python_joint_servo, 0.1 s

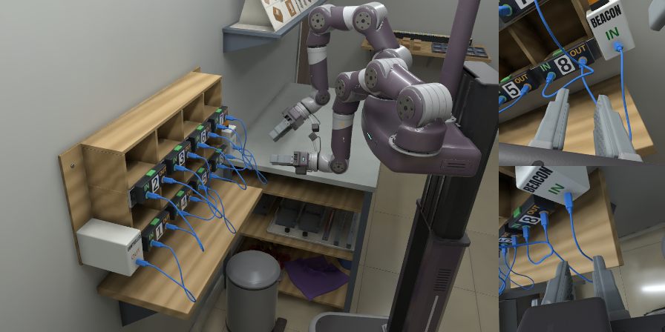R joints 33 38 48 104 -51 -57 42, 423 -253 196, 71 31 -63, -21 -76 -61, 26. L joints -64 80 26 79 54 -87 146, 418 -131 162, 98 -17 -11, -20 -77 -61, 30. Torso joints 945. Base. Camera 434 1262 902, 4 -87 -48, -100 -7 3
right.servo_j([0.576, 0.657, 0.845, 1.822, -0.885, -0.997, 0.724])
right.gripper.move(0.026)
left.servo_j([-1.113, 1.395, 0.450, 1.378, 0.935, -1.511, 2.549])
left.gripper.move(0.030)
torso.move(0.945)
base.move(0.000, 0.000, 0.000)

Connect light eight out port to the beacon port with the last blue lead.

right.servo_j([0.578, 0.657, 0.844, 1.822, -0.887, -0.996, 0.725])
left.servo_j([-1.113, 1.397, 0.450, 1.376, 0.936, -1.511, 2.548])
